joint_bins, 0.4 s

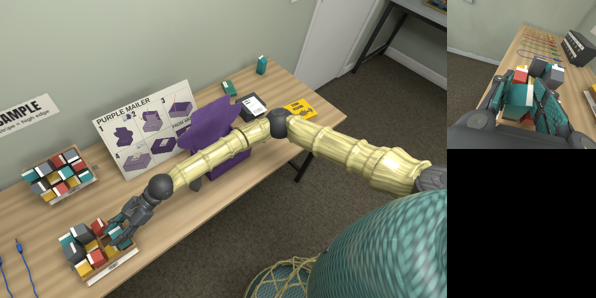R joints 68 12 92 90 73 28 -5, 718 362 145, 15 85 -51, 99 -17 0, 39. Torso joints 742. Base. Camera 303 332 1053, 35 -44 -83, -74 -67 4

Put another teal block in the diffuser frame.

127 128 127 127 127 127 127 67 128 128 128 128
